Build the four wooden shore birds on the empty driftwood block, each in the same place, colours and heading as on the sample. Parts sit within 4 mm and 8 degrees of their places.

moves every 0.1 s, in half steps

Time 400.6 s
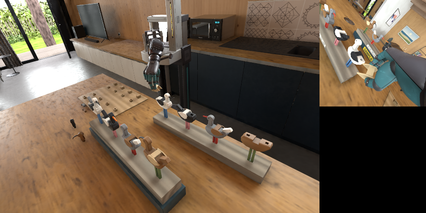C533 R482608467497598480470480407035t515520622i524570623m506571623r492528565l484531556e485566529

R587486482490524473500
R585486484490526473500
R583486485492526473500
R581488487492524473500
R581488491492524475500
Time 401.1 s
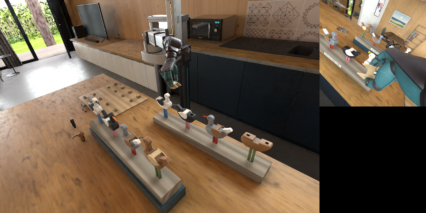C533 R507604462515594470444483419035t515520622i524570623m506571623r492528565l484531556e505565526

R574490495491524477500
R562490496493520480500
R544492497495516486500
R522496497497508492500
R506498498
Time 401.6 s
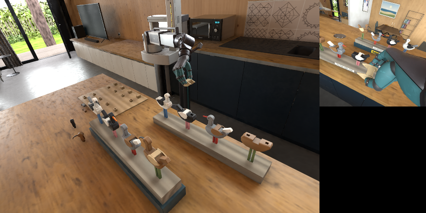C533 R522602461523589462429489431035t515520622i524570623m506571623r492528565l484531556e519564526

hold
R496500500500500500500
R496500500
hold
B502504500
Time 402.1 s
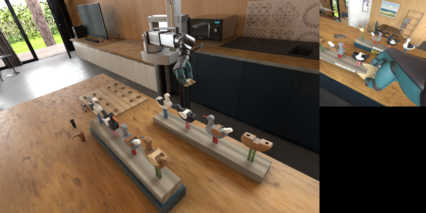C533 R523602461523589461429489431035t515520622i524570623m506571623r492528565l484531556e520564526

B505512500
B509521500
B513529500
B516536500
B519543500
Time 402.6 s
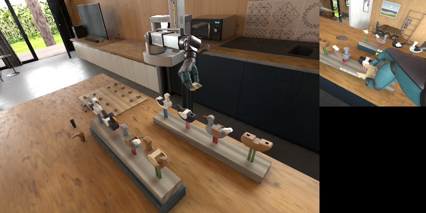C533 R530602446523589462429489431035t515520622i524570623m506571623r492528565l484531556e526564513

B521549500
B524555501
B526559501
B526561500
B527562500
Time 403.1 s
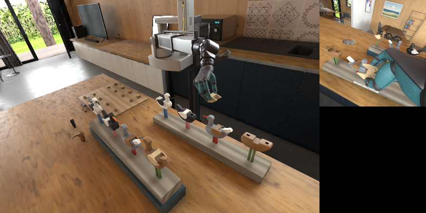C533 R545602415523589462429489431035t515520622i524570623m506571623r492528565l484531556e540564483

B527562500
B527562500
B526559500
B524555500
B522551500
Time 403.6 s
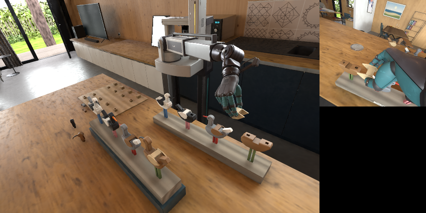C533 R561602383523589462429489431035t515520622i524570623m506571623r492528565l484531556e556564451

B520545500
B517538500
B513531500
Rt501510498m500494498l500500501 B510523500
B506514500
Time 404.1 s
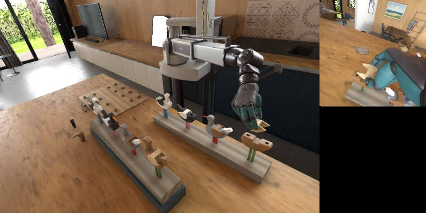C533 R569602366523589462429489431035t515520622i524570623m506570623r492528565l483531556e565564432

hold
hold
hold
hold
hold
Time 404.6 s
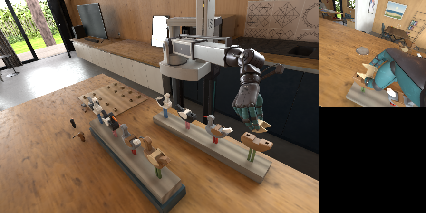C533 R569602366523589462429489431035t515520622i524570623m506570623r492528565l483531556e566564431

hold
hold
R505512492500500504500
R511524485498502506500
R507528488498502504500
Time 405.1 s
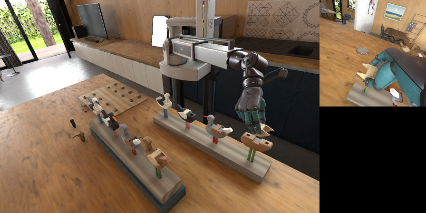C533 R571605364521590461429486431035t515520622i524570623m506570623r492528565l483531556e569567429

R498524498
R496514502
R496504500
hold
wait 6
R496502498
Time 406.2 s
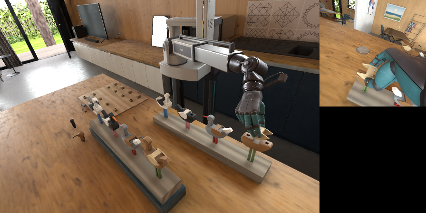C533 R571608364520590460429486431035t515520622i524570623m506570623r492528565l483531556e569570429

R496506498
R496508500500498500500
R498506500
R498506500
R496508500
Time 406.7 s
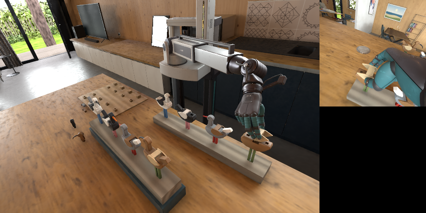C533 R571610364520590461429486431035t515520622i524570623m506570623r492528565l483531556e569572429

R494506498
hold
R494502498
hold
R496504498502500498500
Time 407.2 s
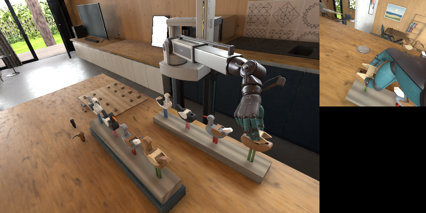C533 R570611363520590461429486431035t515520622i524570623m506570623r492528565l483531556e568573428

R496506498504500496500
R496508498509500493500
R494506498511500489500
R494504498509500491500
hold
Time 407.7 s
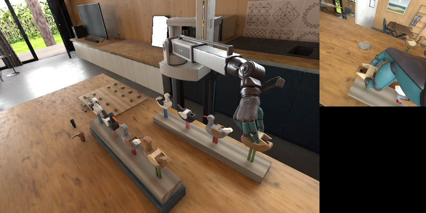C533 R570613363527591467429495430035t516520622i524570623m506570623r492528565l483531556e566572425

hold
R496504502
R496508502
R496510500
R496510500
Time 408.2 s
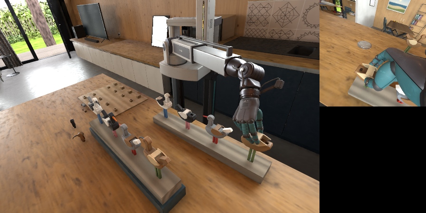C533 R570615363527591467429496430035t516520622i524570623m506570623r492528565l483531556e566573425

R498510500
R498510500
hold
hold
Rt499511498i500495499
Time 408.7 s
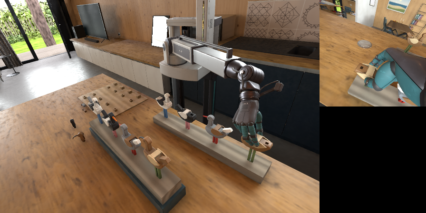C533 R570617363527591467429496430035t516520622i524570623m506570623r492528565l483531556e566575425

hold
Rt499508499i500496500m499496499
Rt501503500i500499500m500499500r500500499l500500501
Rt501500500i499500500m500501500r500499500l501500500
R496500500t501500500i499501500r499500500l501500500
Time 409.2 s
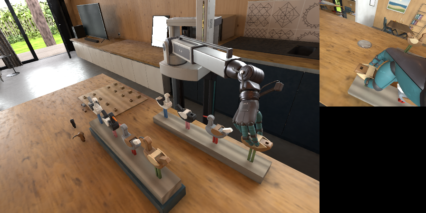C533 R570617363527591467429496430037t515519623i524571623m506571623r492528565l483531556e566575425

Rt501499500i500501500m500501500r500501500l501500500
Ri500502500m500501500r500501500l499500500
Rt500497500i500503500m500503500l499500500
Rt500494500i500508500m500507500r500500503l500499503
Ri500508500m500508500r499501505l500500508
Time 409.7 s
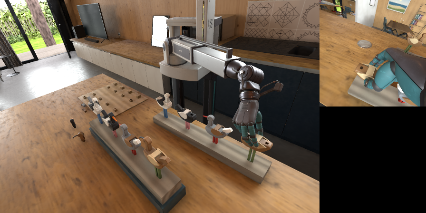C533 R570617363527591467429496430044t515516623i524575623m506575623r492529566l483530557e566575425

Rt500498499m500506500r499501505l500500506
Rl500502509
Rr500501503
R498498500r500501503l500501504
R498490500r500501503l500501502
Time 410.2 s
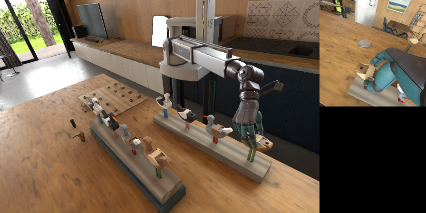C533 R570617363527591467429496430052t516514622i524581623m506581623r492531573l482531566e566575425

R496480500r500501503l500501502
R496472500l500501502
R494466502r500500502l500501502
R476458506
R451454513500498502500l500500502
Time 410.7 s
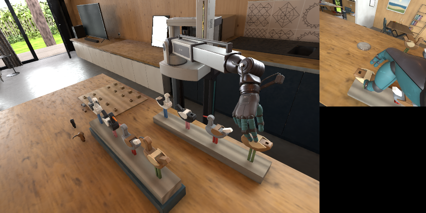C533 R568609364527591467429496430052t515514622i524581623m506581623r492531578l482533569e564568426

R424464521500494504500
R406476528500492504500
R396482531498492504500
R394484531498492504500
R392484531500492504500
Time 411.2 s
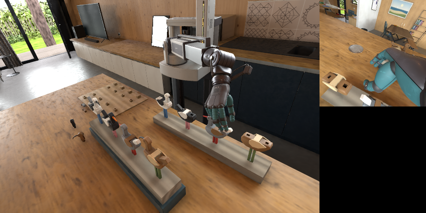C533 R544602371526591468434492425052t515514622i524581623m506581623r492531578l481532570e541563435

R394484529500492504500
R394484529500492504500
R396484529500494504500
R394484531498494504500
R396484531498492506500
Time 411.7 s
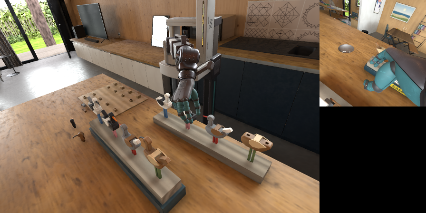C533 R515597379525592469440489421052t515514622i524581623m506581623r492531578l481532570e516560444

R396484531500492506500
R396484529500492504500
R394484531498492504500
R394484531498494504500
R396484531500494504500
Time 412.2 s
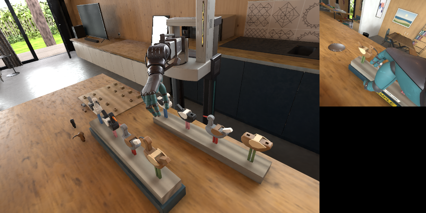C533 R487593388523592469447485417052t515514622i524581623m506581623r492531578l481532570e491557453

R394484531500492504500
R394484531498492504500
R396484531498494504500
R396486531498494504500
R396486531498492504500
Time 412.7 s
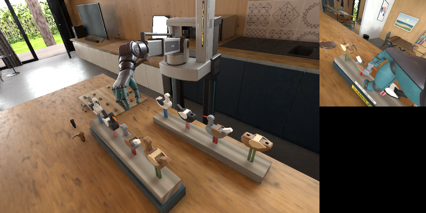C533 R458588397522592469454482413052t515514622i524581623m506581623r492531578l481532570e466554460

R396484531498492504500
R396484531498492504500
R394484531500492504500
R394484531500494504500
R396484531498494504500
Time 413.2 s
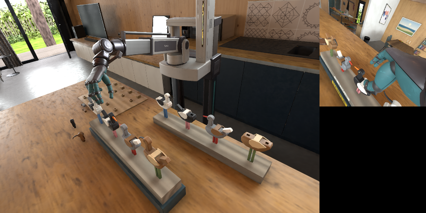C533 R430584405521593469461479410052t515514622i524581623m506581623r492531578l481532570e440550467

R396484531498492504500
R396490531498492504500
R396500531498494504500
R402526530498494504500
R414552526498494504500
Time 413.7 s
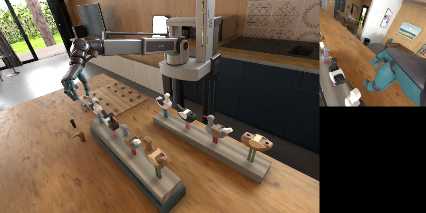C533 R402584413520593468469475408052t515514622i524581623m506581623r492531578l481532570e414550473

R426574521498494502500
R439586518498496502500
R443594516500496502500
R445592516500498502500
R449592515498498502500
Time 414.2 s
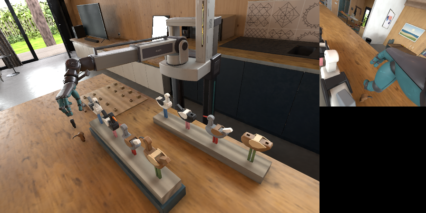C533 R385607418520593468473473407052t515514622i524581623m506581623r492531578l481532570e397571477

R455592515498496502500
R467586510
R482578505
R494560502
R498542502
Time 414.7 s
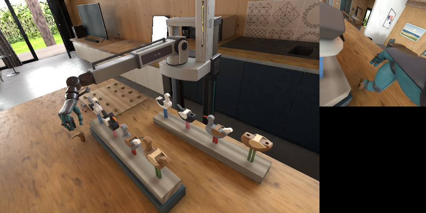C533 R377630421520592467475472407052t515514622i524581623m506581623r492531578l481532570e390590479

R500522500
R500508500
hold
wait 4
R502500500
hold
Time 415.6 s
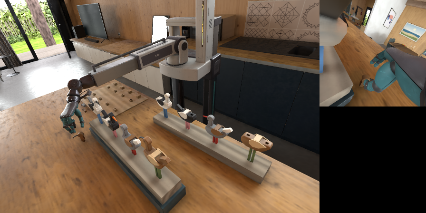C533 R377633421520592467475472407052t515514622i524581623m506581623r492531578l481532570e390593479

hold
hold
R498518500502500502500t500502500i500499500m500496500
R498534500t500504500i500498500m500495500
R500532500m500495500
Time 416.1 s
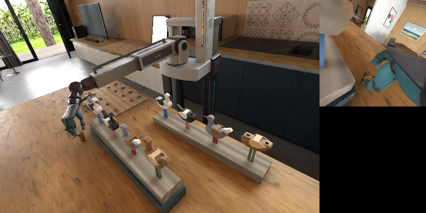C533 R378637421519593468476473407047t516516622i524580623m506577623r492531578l481532570e390596479

R500524500500502500500i500498500m500496500
R500522500t499502500i500498500m500498500
R498520500i500498500
Rt500502500i500497500
Rt500499500
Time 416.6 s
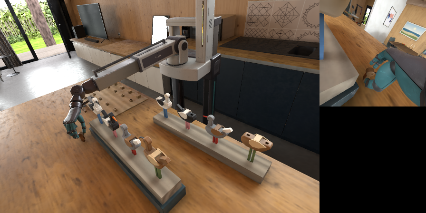C533 R377642421519593468475473407041t515519622i524576623m506574623r492531578l481532570e391601479

R500500500t500504499i500495499m500497499r500500499l501500499
Rt500501500i500498500m501500500r499500500l501500500
Rt500501500i500498500m500499500r500500499
Rr500499500l500500501
Rt500503500i500496500m500496500r501500500
Rt500504500i500494500m500495500r499500500
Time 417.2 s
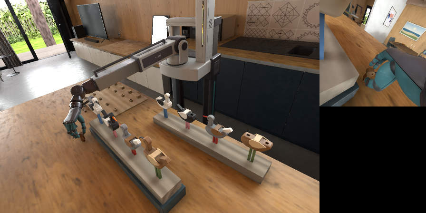C533 R378642421519593468475473407035t515521622i524571623m506571623r492531578l482532570e391601479

Rt500504500i500494500r500500499
Rt500504500i500494500m500495500
Rt500504500i500494499m500495500
Ri500494499m500495500
Rt500504500i500495499m500495500
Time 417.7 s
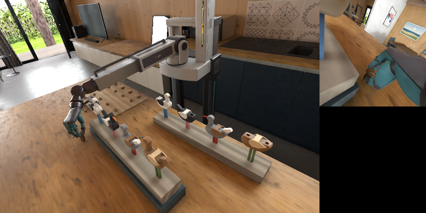C533 R378642421519593468475473407022t515527622i524562622m506564623r492531578l482532570e391601479

Rt500504500i500498500m500495500
Rt500504500m500495500
Rt500499500i500499500m500499500
Ri500497499m500501500
Ri500495499
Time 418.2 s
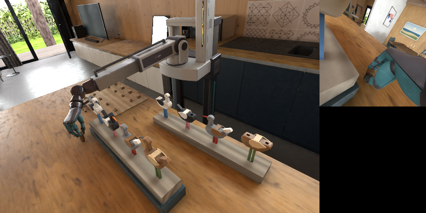C533 R378642421519593468475473407018t515527622i524559622m506561623r492531578l482532570e391601479

Ri500497500
Rt500503500i500505501m500499500
Rt501508499i499504501m500496499r500500498l501500499
Rt501511498i499500500m500494498r500499496l502499496
Ri499497499r500499496
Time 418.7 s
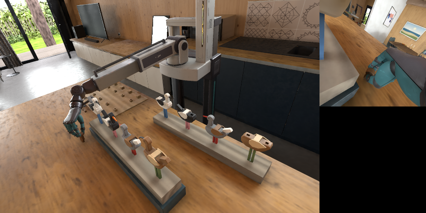C533 R378642421519593468475473407015t516531622i523561623m507560623r492531576l482531568e391601479

Ri500496499m499494498r500499496l502499496
Rt500507498r500499496l501499496
Rr500499496l501499496
R500498500r500499496l501500497
R500490500r500499496l501500498
